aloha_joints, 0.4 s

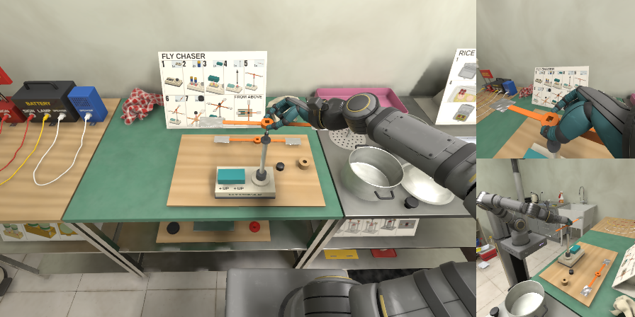R joints 94 43 100 117 12 31 0, 470 85 299, -6 80 -60, 100 7 0, 16, tips 13 19 104, 13 57 105, 5 38 53. Torso joints 550. Base. Head 1 50. Camera 16 159 698, 64 1 -77, 1 -100 0
[1.639, 0.745, 1.752, 2.044, 0.206, 0.540, 0.000, 0.20, 0.013, 0.019, 0.104, 0.013, 0.057, 0.105, 0.005, 0.038, 0.053, 0.550, 0.000, 0.000, 0.000, 0.010, 0.880]

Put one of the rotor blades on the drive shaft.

[1.643, 0.857, 1.742, 2.095, 0.191, 0.498, -0.084, 0.02, 0.015, 0.032, 0.101, 0.015, 0.045, 0.102, 0.005, 0.038, 0.053, 0.550, 0.000, 0.000, 0.000, 0.009, 0.880]
